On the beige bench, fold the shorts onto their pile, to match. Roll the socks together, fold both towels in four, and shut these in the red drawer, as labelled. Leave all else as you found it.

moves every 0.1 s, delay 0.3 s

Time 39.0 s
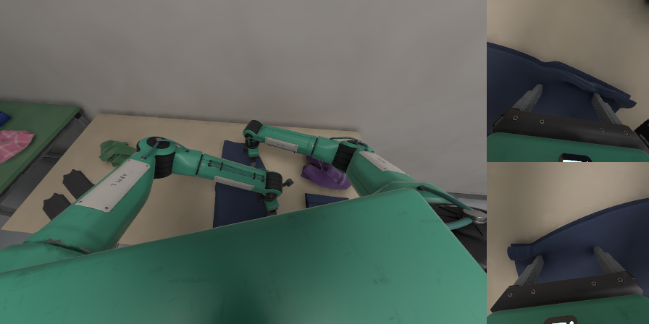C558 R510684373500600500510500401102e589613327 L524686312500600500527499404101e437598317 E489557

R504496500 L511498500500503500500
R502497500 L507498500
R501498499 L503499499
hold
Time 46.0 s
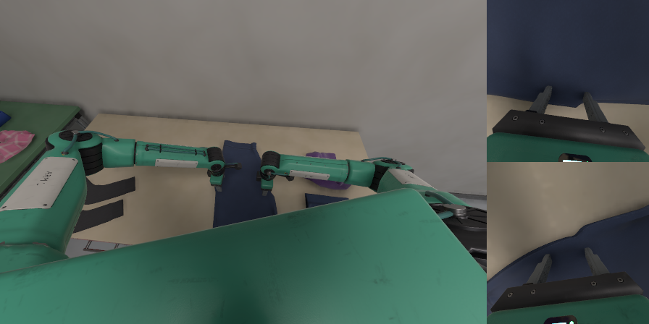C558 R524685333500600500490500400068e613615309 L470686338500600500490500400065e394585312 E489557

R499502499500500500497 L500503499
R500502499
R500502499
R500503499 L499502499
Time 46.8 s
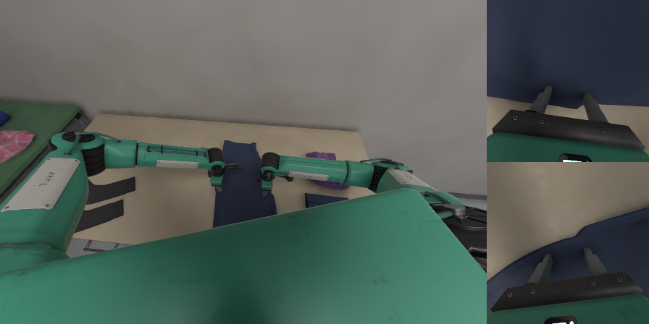C558 R524687333500600500490500400065e613616309 L470687339500600500490500401064e395586312 E489557

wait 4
R500502499500500500494 L499502499500500500492
hold
hold
L499502498
R500502499500500500492 L499503498499500500493
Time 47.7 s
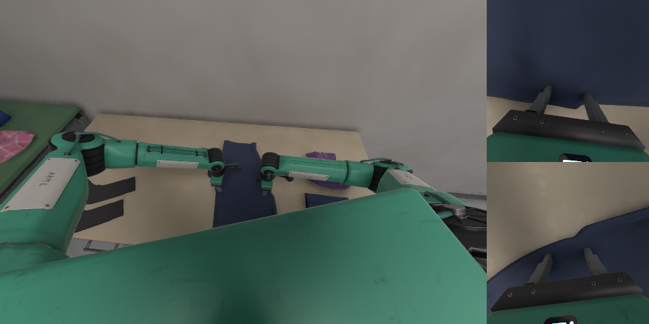C558 R524686333500600500490500400064e613616310 L470687339500600500490500401058e395586312 E489557

hold
R500503498500500499493 L500502498500500500493
hold
R501502499500500500493 L499503498499499500492
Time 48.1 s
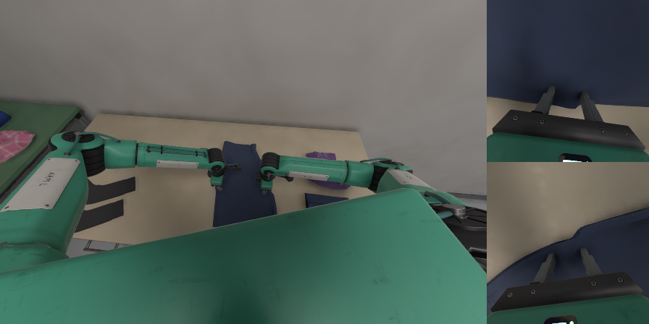C558 R524686333499600501490500400051e613616309 L470687339500600500490500401052e395586312 E489557

hold
R501503499500500500493 L499502498500500500493
hold
R501502499499500499492 L499503499500500500492
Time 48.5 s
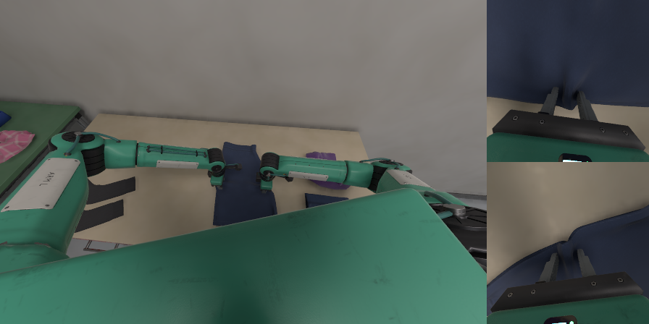C558 R524686333500600501490501400038e613616309 L470687339500600500490500400038e395586312 E489557

hold
R500503499500500500493 L499503499499500500492
hold
hold
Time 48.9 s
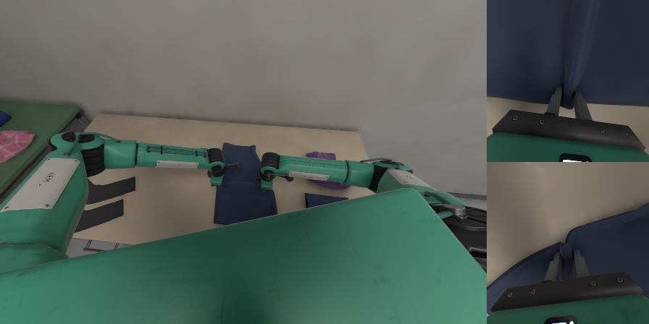C558 R524686334500600500490500400024e613616310 L470687339500600500490500400025e394586312 E489557

hold
L499502499
R501502499
R501502499500500499491 L499503499500500500491
R501503499500500499491 L499503498500500500491
R501503498500500500494 L499503498500500500491
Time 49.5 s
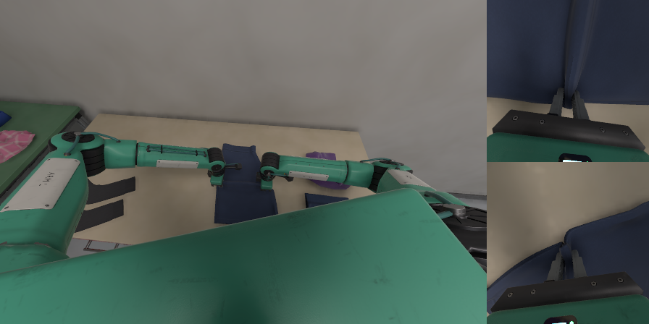C558 R524686334499600500490500400018e613616310 L470687339500600500490500400018e394586312 E489557

R501502498500500500494 L499503499500500500494
R501503499499500500495 L499503499500500500494
R500503499499500499495 L499504499500500500495
R501503499500500499495 L499503499500500501495
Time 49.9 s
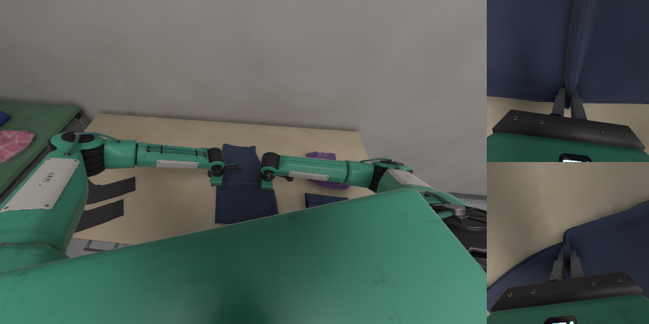C558 R524686334499600501490501400011e613616310 L470687339501600500490500400011e394586312 E489557

L499503499500500501495
R501502498
hold
hold
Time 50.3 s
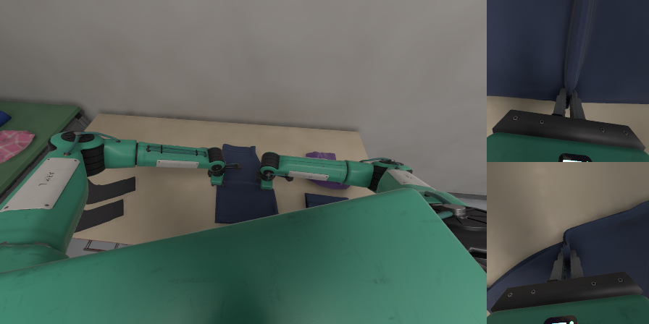C558 R524686334500600501490501400011e613616310 L471687339500600500490500400008e395586312 E489557

R501493499 L498494498500500500500
R501483499 L498483498
R500471500501501499500 L498472499501500500500
R500463499 L498463499502500500500
R500461499502500499500 L498460499502501500500e491475502
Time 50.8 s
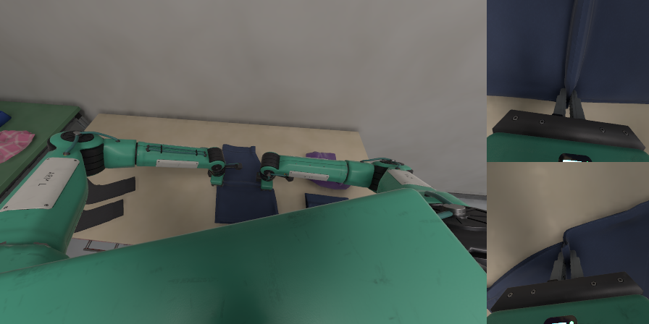C558 R524685333500600501490501400010e613616310 L471685339500600500490500400007e394585312 E489557

R500461500 L499461499502501500500
R500462500501500499500 L499462499502500500500
R500463500502500499500 L499463500502500500500
R498462502503498500500 L497462501503498500500
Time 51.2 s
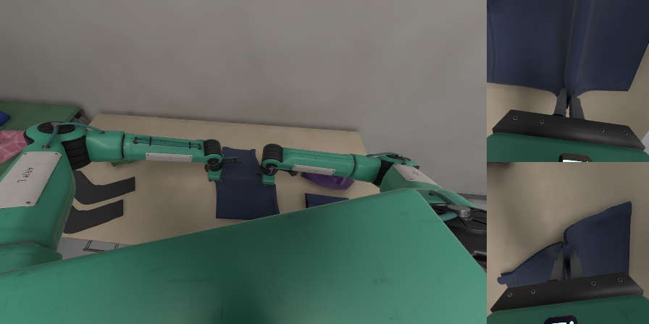C558 R524670333500600503490503401010e615611312 L470671338501600503490503401007e390577312 E489557

R496462505504497500500 L496462502504497500500e493475499
R494462510505497499500 L493462504505497500500e491475497
R491462514505496499500 L490461507505496500500
R488462517505496499500 L487463508505495500500
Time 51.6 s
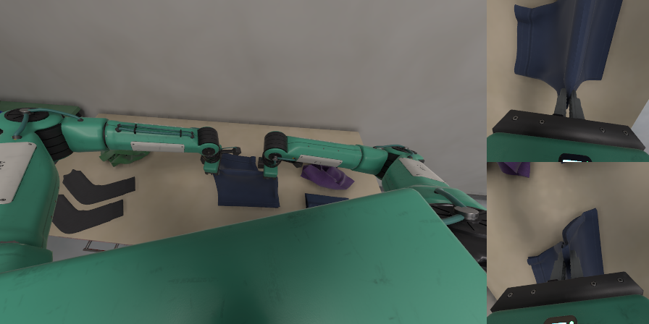C558 R524654334500600506491506401010e615606316 L470654339501600506491506401007e386567311 E489557

R487464519506496500500e486480522 L486465509505496500500
R486468519506496500500e487473523 L485468510506496500500
R486472519505496500500e487470522 L485472509505496501500
R484475520504495500500e486470521 L484474510505495501500
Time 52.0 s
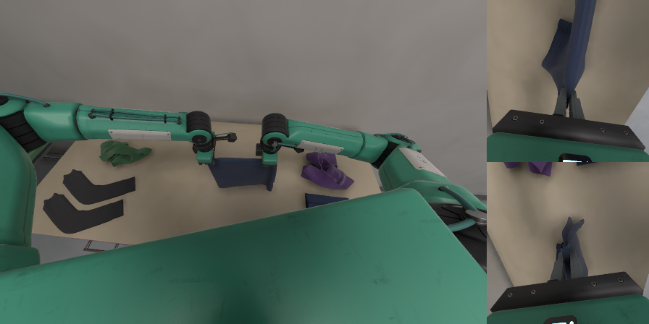C558 R520637340501599513496513401010e610601323 L466638342501599514497514401006e381557309 E489557

R482477520504495500500 L482477511505495500500
R479479521505495500500 L480479511504495500500
R477480522505495501500 L477480513504495501500
R475481524504495501500 L475481514504495501500
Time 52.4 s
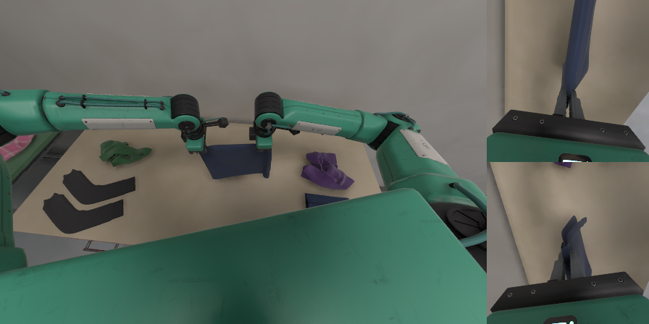C558 R514625349500598521503521402010e605588333 L460625347499598522504522402006e375549305 E489557

R473483525504495501500 L474483515504495501500e488492488
R470486526505494501500 L472485516505494501500e489492488
R470488526505495500500 L472487516505495500500e488495487
R475491521504496500500 L477491513503496500500
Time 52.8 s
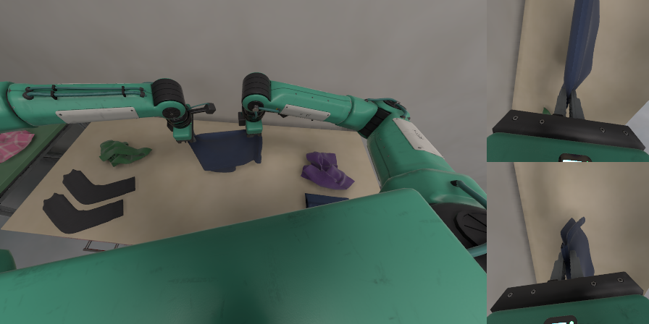C558 R504616359497596527511527404010e596583339 L450616353497596527511527404006e370545299 E489557

R483495514502497501500 L483494509502497501500
R492498507 L492496504
hold
R502499499501500500500
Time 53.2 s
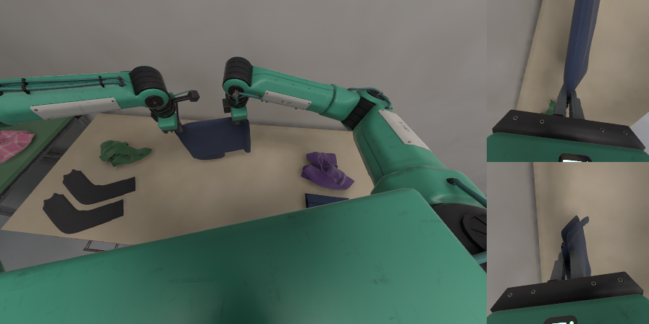C558 R492611370495595532518532407010e585580344 L439611360494595532517532407006e365543294 E489557

hold
hold
hold
hold
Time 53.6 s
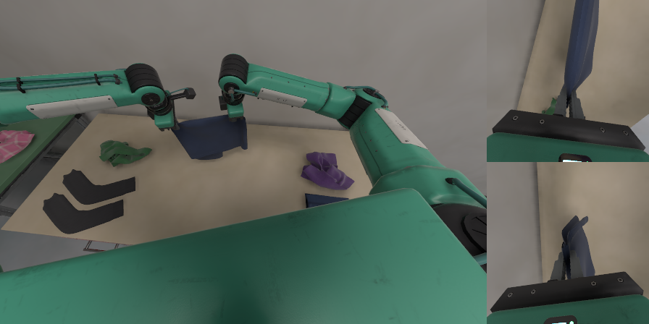C558 R489610372494594533519533408010e583579345 L436610361493594533518533408006e364543293 E489557

hold
hold
hold
B499498499
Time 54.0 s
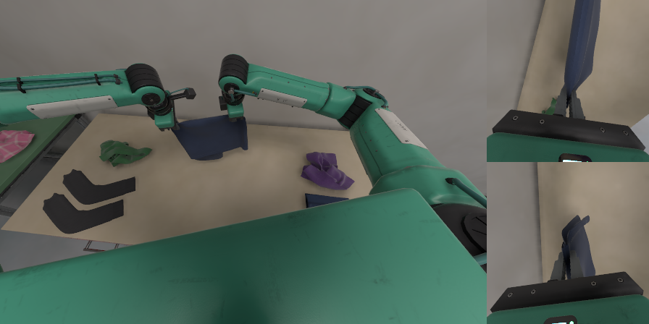C558 R489610372494594533519533408010e583579345 L436610361493594533518533408006e364543293 E489557

B496493497
B491486494
B486478491
B482471487
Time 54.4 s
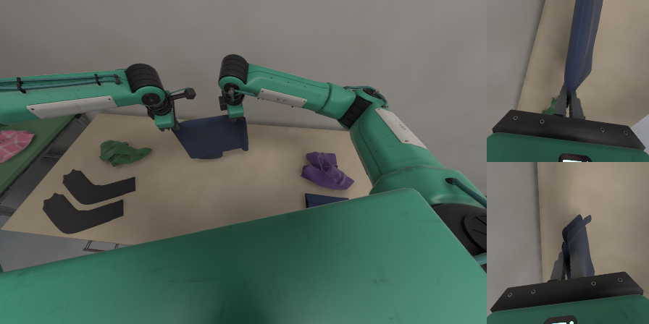C558 R489611372494594533519533408010e584579345 L436611361493594533518533408006e364543293 E489557

B478465484
B474460482
B470454480
B468451478
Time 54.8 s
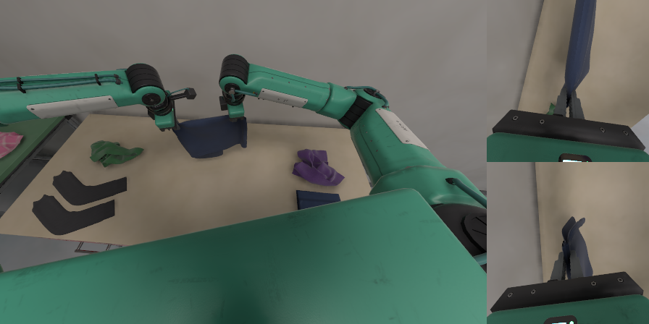C558 R490610372494594533519533408010e585579344 L437611361494594533518533408006e365543293 E489557

B465447477
B464444475
B463442474
B462442474
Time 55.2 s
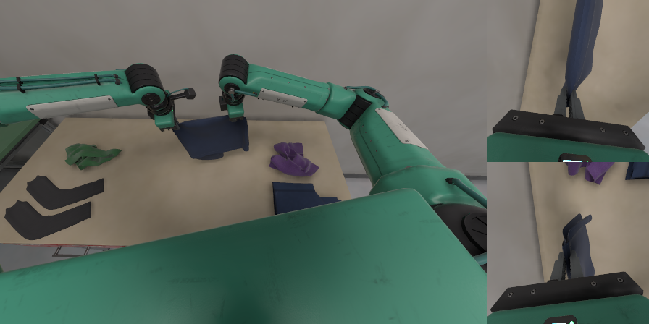C558 R490611372494594533519533408010e584579344 L437611361493594533518533408006e364543293 E489557

L501499499501500500500 B462443474
B464444475
B466447476
B467449477
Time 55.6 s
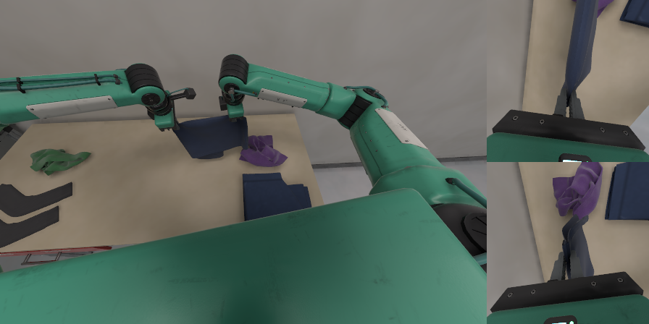C558 R489611372494594533519533408010e588579342 L436610361493594533518533408006e368543293 E489557

B470454480
B474459482
B477464484
B481472487
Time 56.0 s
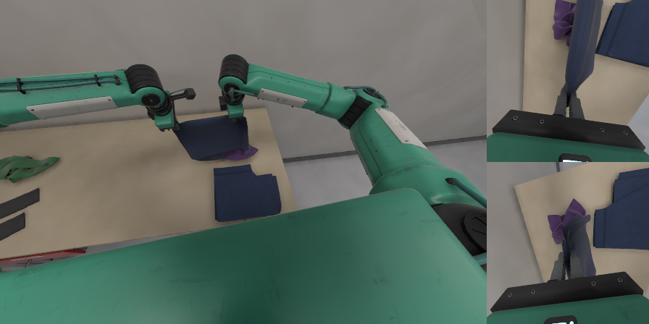C558 R489611372494594533519533408010e583579345 L436611361493594533518534408006e363543293 E489557

B485477490
B491485493
B496493497
hold
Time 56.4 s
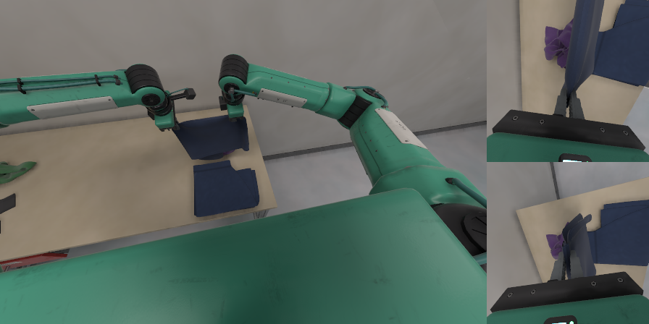C558 R489611373493594533519533408010e582579345 L436610361493594533518534408006e363543293 E489557

hold
hold
hold
hold
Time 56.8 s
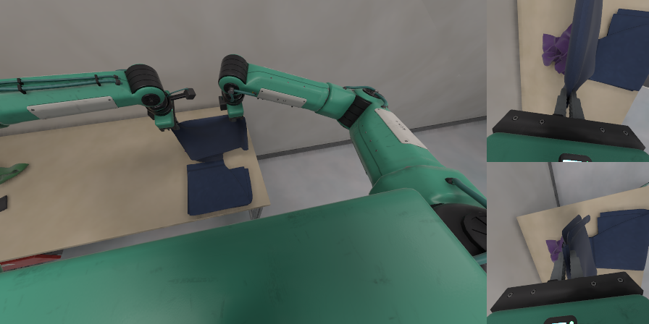C558 R489611373493594533519533408010e582579345 L436611362493594533518534408006e363543293 E489557

hold
hold
hold
hold
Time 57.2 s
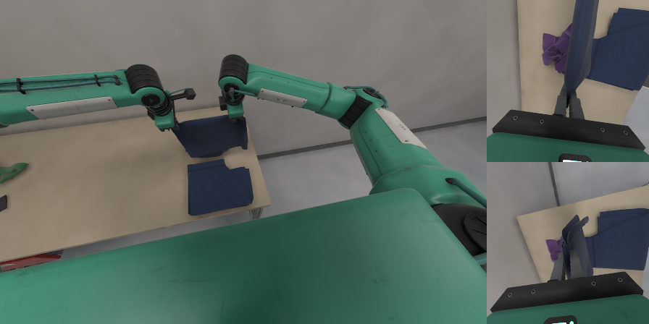C558 R489610372494594533519533408010e583579345 L436611361493594533518534408006e364543293 E489557

hold
hold
E501500
E513500
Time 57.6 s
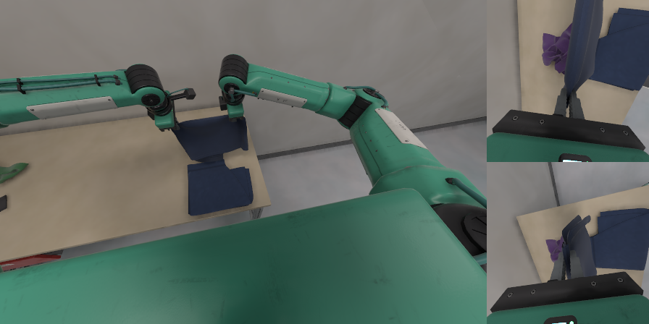C558 R489611372494594533519533408010e583579345 L436611361494594533518534408006e364543293 E489557

E533500
E547500
E543500
hold
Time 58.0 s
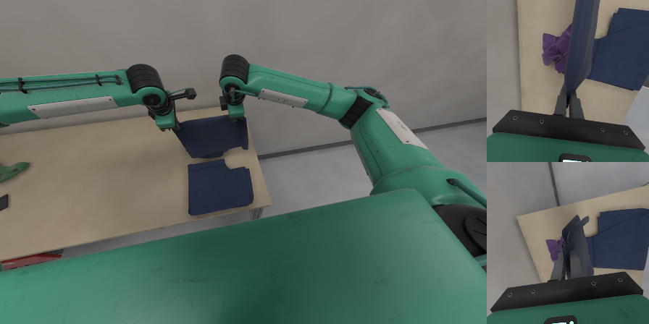C558 R491611372494594533517533407010e585579343 L438611362494594533517534408006e364543294 E489557

hold
hold
hold
hold
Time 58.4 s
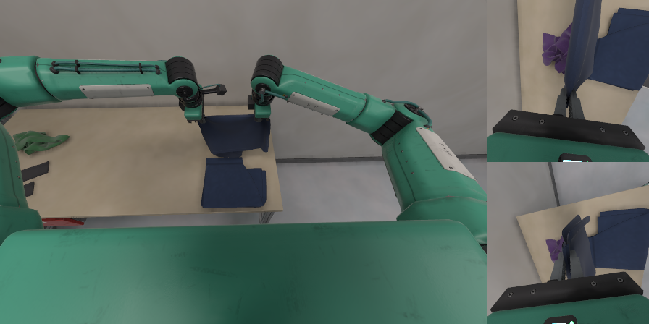C558 R515611372500594533501533406010e602579327 L461611371500594534501534406006e377543317 E499557

hold
hold
hold
hold
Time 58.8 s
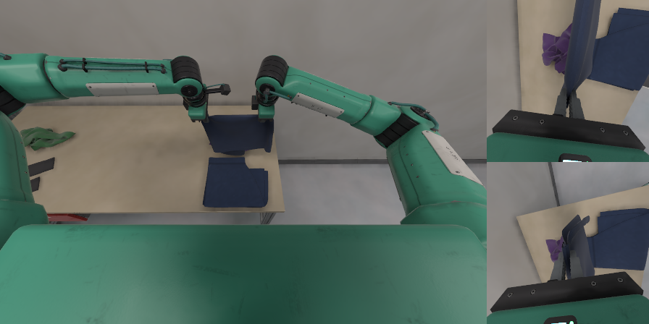C558 R517611371500594533500533406010e603579326 L463611371500594534500534406006e378543318 E500557

hold
hold
hold
hold
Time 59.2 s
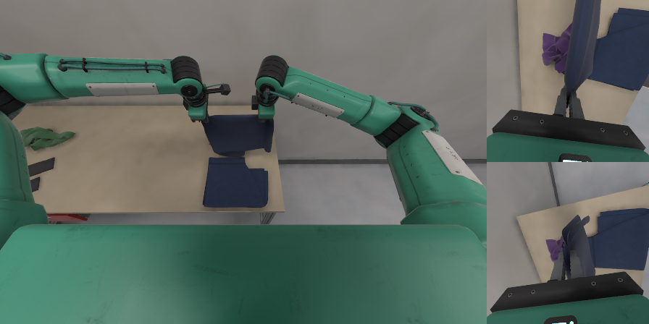C558 R517611371500594533500533406010e603579326 L463611371500594534500534406006e378543319 E500557

hold
hold
hold
hold
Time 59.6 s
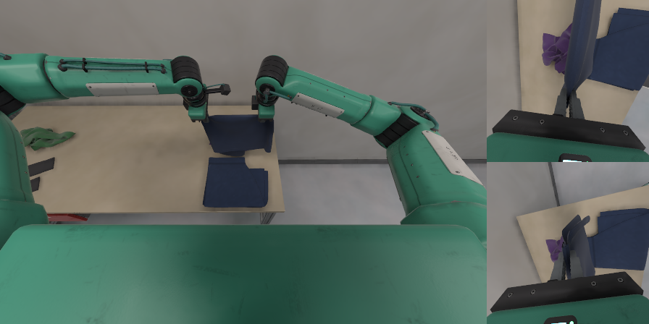C558 R517611371500594533500533406010e603579326 L463611371500594534500534406006e378543319 E500557

hold
hold
hold
hold
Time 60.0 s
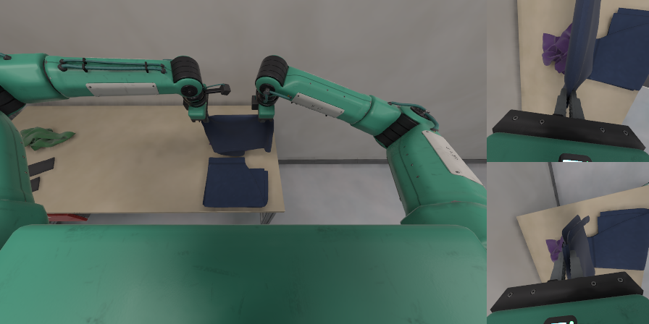C558 R517611371500594533500533406010e603579326 L463611371500594534500534406006e378543319 E500557

hold
hold
hold
hold
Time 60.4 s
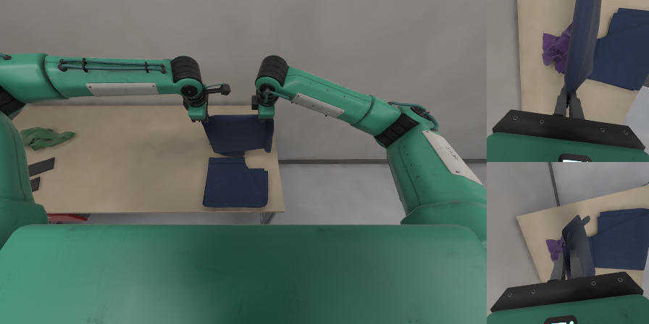C558 R517611371500594533500533406010e603579326 L463611371500594534500534406006e378543319 E500557

hold
hold
hold
hold
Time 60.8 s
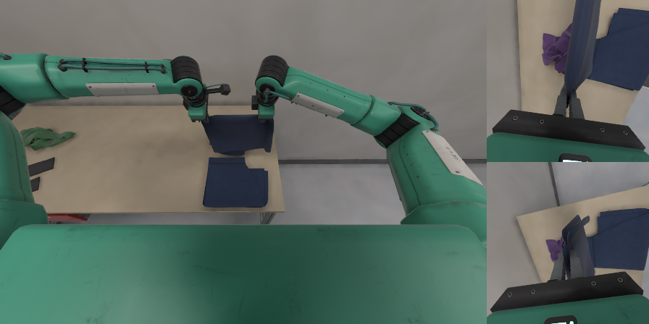C558 R517611371500594533500533406010e603579326 L463611371500594534500534406006e378543318 E500557

hold
hold
hold
hold
